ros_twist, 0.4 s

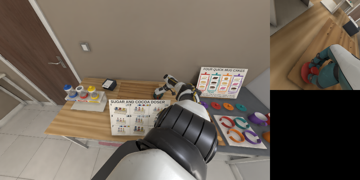R 239 -633 36, 0 0 -100, 74 67 0, 12, tips 15 30 125, 24 56 126, 7 58 126, -10 40 66, -21 39 60. Base. Head -49 47. Camera 42 -67 757, 45 -51 -73, -75 -66 0

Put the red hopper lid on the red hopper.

twist: {linear: {x: 0.003, y: -0.002, z: 0.026}, angular: {x: 0.00, y: 0.00, z: 0.00}}
gripper: {position: 0.000}
thumb: {thumb_x: 0.001, thumb_y: 0.012, thumb_z: -0.005}
index: {index_x: -0.001, index_y: -0.007, index_z: -0.001}
middle: {middle_x: 0.000, middle_y: -0.006, middle_z: -0.003}
ring: {ring_x: 0.000, ring_y: 0.000, ring_z: -0.010}
little: {little_x: 0.003, little_y: 0.000, little_z: -0.011}
cmd_vel: {linear: {x: 0.000, y: 0.000}, angular: {z: 0.000}}
head: {pan: 0.00, tilt: 0.00}
